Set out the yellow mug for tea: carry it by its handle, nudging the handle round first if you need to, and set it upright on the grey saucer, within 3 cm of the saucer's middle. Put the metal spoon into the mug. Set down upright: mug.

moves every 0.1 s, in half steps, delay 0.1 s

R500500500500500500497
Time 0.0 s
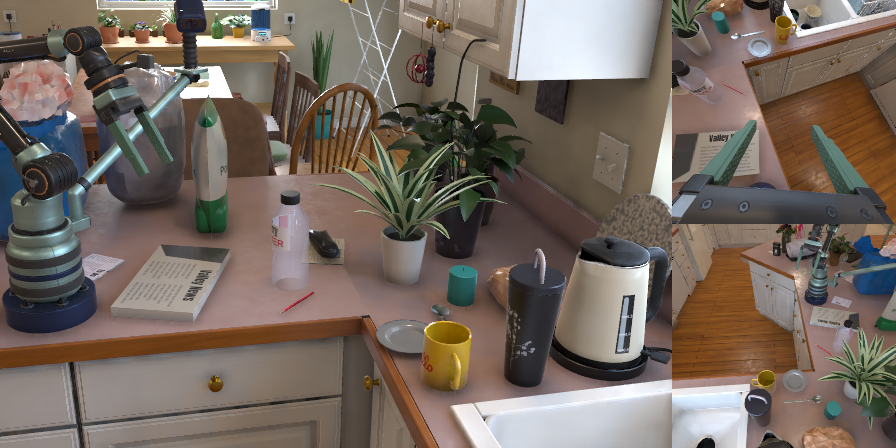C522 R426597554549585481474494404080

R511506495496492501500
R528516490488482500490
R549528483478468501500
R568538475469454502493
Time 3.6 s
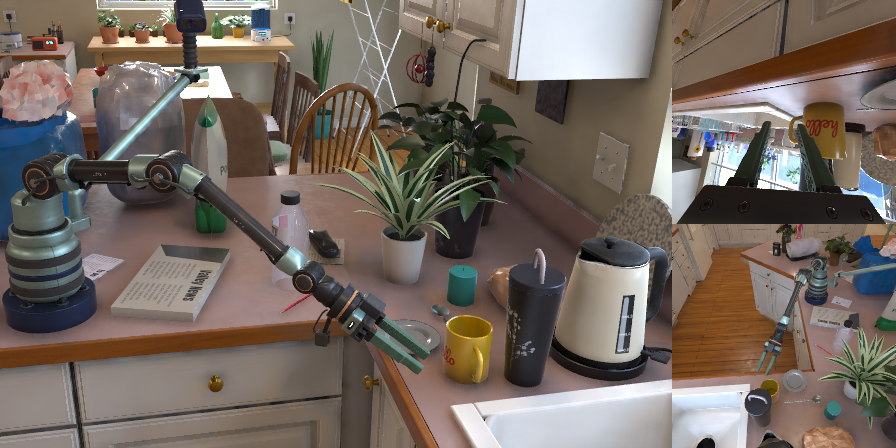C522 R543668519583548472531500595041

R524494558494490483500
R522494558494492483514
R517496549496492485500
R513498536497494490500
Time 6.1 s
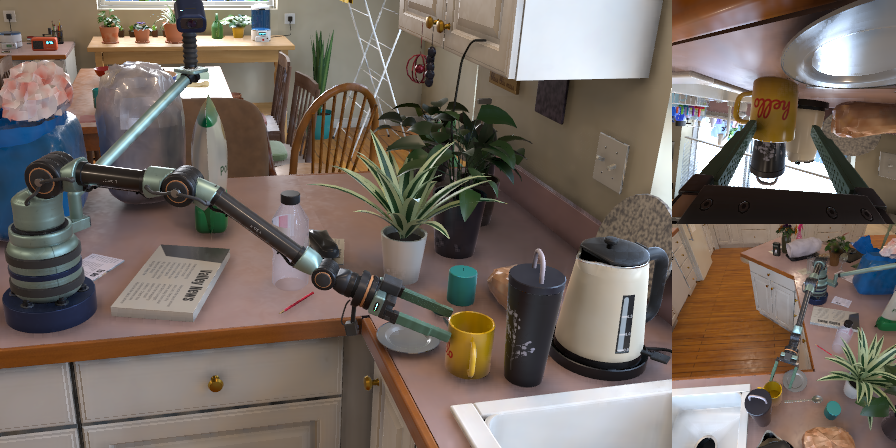C522 R557664542594531482518500598080

hold
hold
hold
R498480502
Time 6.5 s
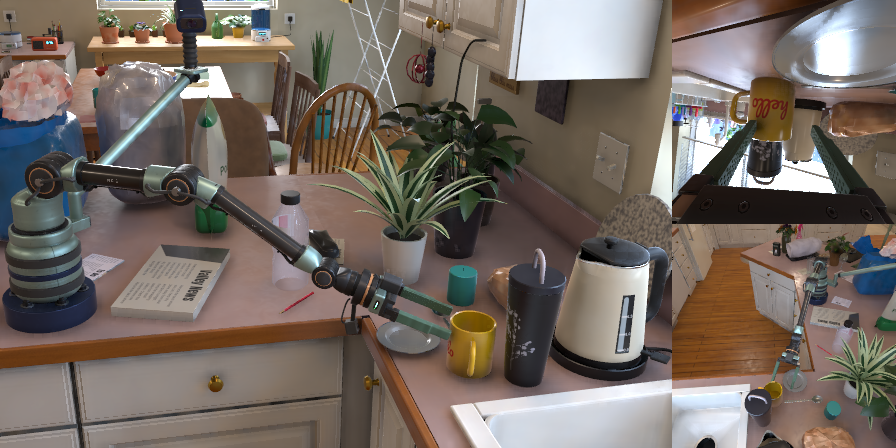C522 R557664543594531483518500598080

R498462502
R506456501
R516464500
R526478500500500500500
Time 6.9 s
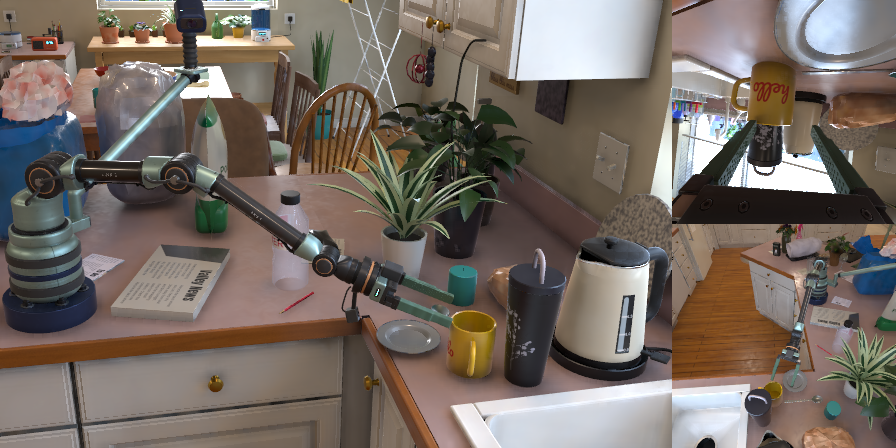C522 R558657543594531483518500598080

R533494499
R525506497
R510512497500500500500
R502512500
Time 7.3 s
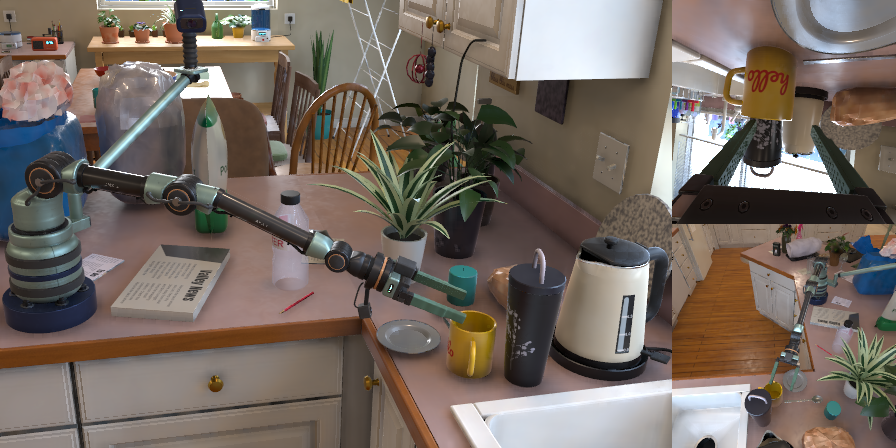C522 R563656543594531483518500598080

R500506500
hold
hold
R496500501
R492502503
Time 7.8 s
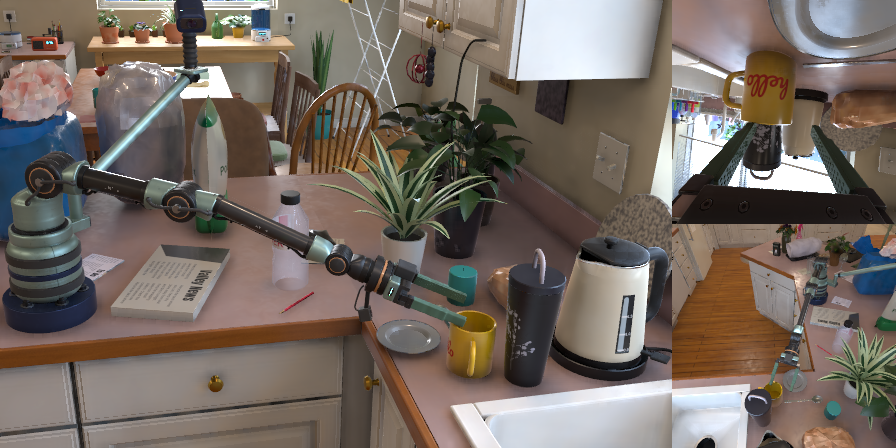C522 R563657543594531483518500598080

R489502505
R489502507
R489502508
R491502509
